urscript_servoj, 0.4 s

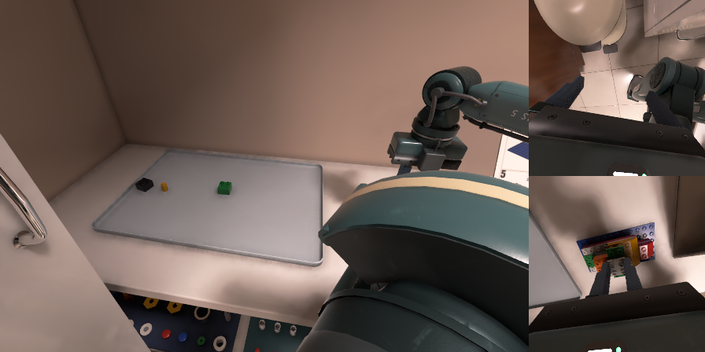R joints 82 138 -78 119 -81 93 44, 113 -563 885, -1 0 -100, -88 -47 0, 24. L joints -46 14 -2 125 1 -80 -161, 133 283 528, 0 13 -99, 13 -98 -13, 110. Torso joints 264. Base. Head -50 36. Camera 86 -67 1208, 52 -62 -58, -77 -64 0
servoj([1.4255, 2.4065, -1.3554, 2.0743, -1.4188, 1.6278, 0.7612]) # right
rq_move(199) # right
servoj([-0.7988, 0.2458, -0.0402, 2.1821, 0.0142, -1.3945, -2.8091]) # left
rq_move(0) # left
set_torso([0.264])
set_base([0.000, 0.000, 0.0000])
set_head([-0.8716, 0.6235])

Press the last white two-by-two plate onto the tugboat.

servoj([1.4295, 2.4089, -1.3757, 2.0769, -1.4280, 1.6096, 0.7555]) # right
rq_move(224) # right
servoj([-0.7983, 0.2455, -0.0409, 2.1826, 0.0131, -1.3958, -2.8087]) # left
set_base([0.000, 0.000, -0.0001])
set_head([-0.8701, 0.6241])
